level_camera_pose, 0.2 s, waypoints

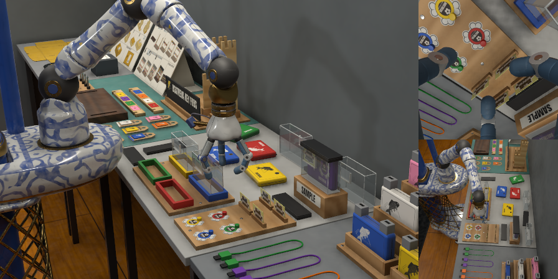R 12 646 1495, -2 100 0, 82 2 57, 59, tips 0 -46 147, 28 16 135, -30 17 137. Base. Camera 780, -1 35 94, 100 4 0
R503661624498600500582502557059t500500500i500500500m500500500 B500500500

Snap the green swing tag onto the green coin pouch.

R507670611499600500580501560043t500512488i494496497m506496495
